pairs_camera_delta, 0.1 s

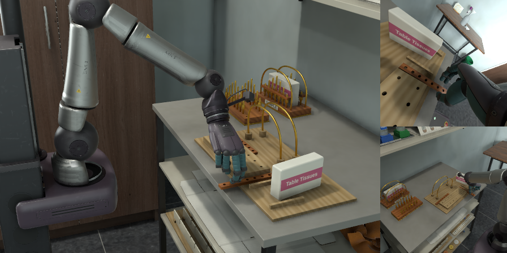R 106 121 1266, 0 91 41, 37 38 -85, 30, tips 15 24 124, 23 70 125, 6 70 126, -10 40 66, -22 39 60. Base. Camera 668, 0 -91 -41

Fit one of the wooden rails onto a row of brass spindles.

position x=+0 y=+22 z=+10 rotation rx=+0.0 ry=+0.0 rz=-0.1 grip=+1 thumb thumb_x=+0 thumb_y=+0 thumb_z=+0 index index_x=+0 index_y=+0 index_z=+0 middle middle_x=+0 middle_y=+1 middle_z=-1 little little_x=+0 little_y=+0 little_z=+0
